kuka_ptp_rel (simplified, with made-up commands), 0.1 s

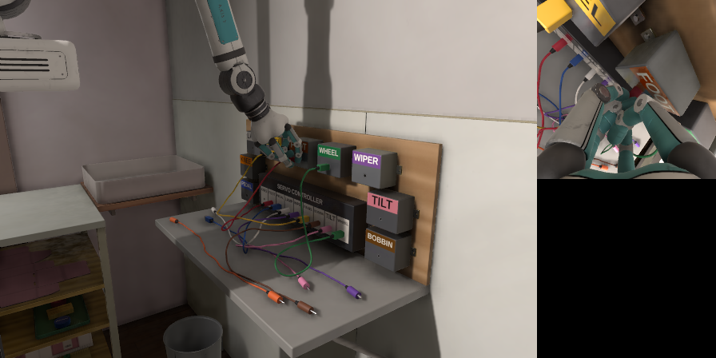R joints 1 48 114 -1 -18 91, 660 -12 224, 59 -1 -81, -2 -100 0, 16, tips 0 -7 143, -20 6 98, 8 19 150, -13 15 147, 10 3 129. Torso joints 970. Base. Camera 85 -833 415, 51 83 -24, 85 -53 -2

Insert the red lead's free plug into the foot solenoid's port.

GRIP(19.0)
SET_middle({middle_x 4.3, middle_y -2.1, middle_z -0.1})
SET_ring({ring_x 1.2, ring_y -0.1, ring_z 0.6})
SET_base({forward -0.3, left -0.1, turn_left -0.01})
